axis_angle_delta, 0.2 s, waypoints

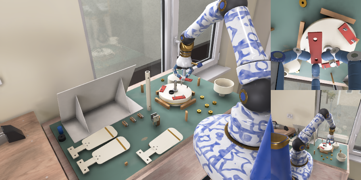R 551 -182 146, 7 2 -100, 23 97 4, 25, tips 0 -21 133, 19 11 132, -16 9 132. Base. Camera -172 625 733, 72 -47 -52, -58 -81 -8

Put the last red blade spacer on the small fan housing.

position: 1.8 -1.9 -1.6; rotation: -0.02 -0.06 -1.00 8.0; gripper: 1.0; thumb: 0.0 0.6 -0.3; index: -0.6 -0.8 -0.5; middle: 0.1 -0.1 -0.1
base: 0.0 0.0 0.0
